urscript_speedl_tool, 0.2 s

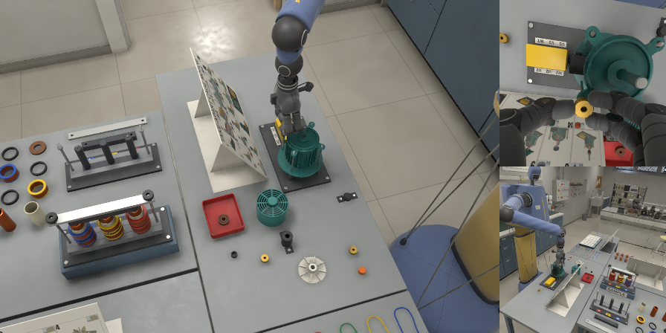R 110 1168 940, 1 100 -2, 34 -3 -94, 12, tips 0 -20 159, 15 15 160, -15 14 160. Base. Camera 1357, 0 83 56, 100 0 0

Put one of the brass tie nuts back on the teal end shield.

speedl(in_tool([0.001, 0.004, 0.028, 0.00, 0.00, 0.00]), a=5)
rq_move(255)
set_thumb([0.000, 0.000, 0.000])
set_index([0.000, 0.000, 0.000])
set_middle([0.000, 0.000, 0.000])
set_base([0.000, 0.000, 0.00])
